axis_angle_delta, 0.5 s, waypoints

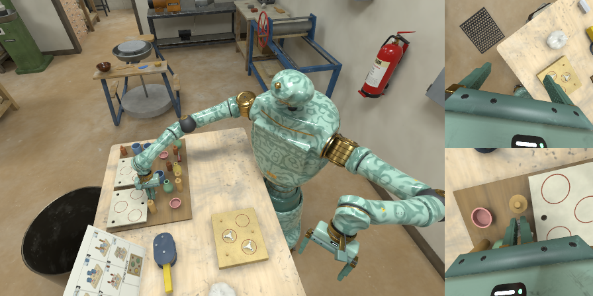R 645 -369 837, 16 21 -96, 82 -57 1, 8. L 481 376 1085, 35 3 -94, 10 -100 1, 110. Base. Camera 844 343 1828, -49 -50 -72, -69 72 -3

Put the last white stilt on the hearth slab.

right position: -4.3 7.6 4.4; rotation: 0.10 0.08 0.99 5.2; gripper: 0.0
left position: 0.0 0.0 0.0
base: 0.0 0.0 0.0
